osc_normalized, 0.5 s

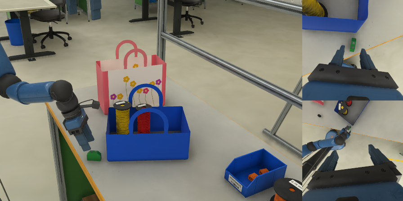R 659 45 1481, 1 0 -100, 92 -40 1, 94. L 619 78 994, 33 8 -94, 22 -97 0, 48. Camera 1121 -848 1700, -24 86 -46, 96 28 2

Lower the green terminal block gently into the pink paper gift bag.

[0.000, 0.000, 0.000, 0.000, 0.000, 0.000, -1.00, 0.068, 0.018, -0.209, 0.000, 0.000, 0.000, -0.02]
